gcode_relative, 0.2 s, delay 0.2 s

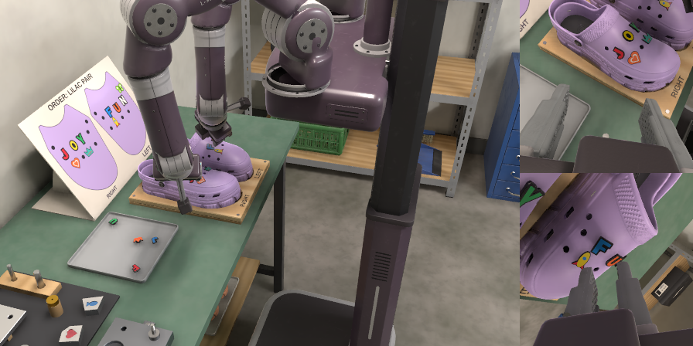R 339 -27 144, 25 -56 -79, 77 -38 51, 22. L 319 220 192, 32 -64 -70, -91 -40 -5, 70. Base. Camera -174 1099 903, 26 -77 -58, -95 -31 -1

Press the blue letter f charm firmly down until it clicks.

T1 G91 G1 X3.9 Y0.7 Z-11.5 A5.7 B-10.1 C-16.6 S22.0
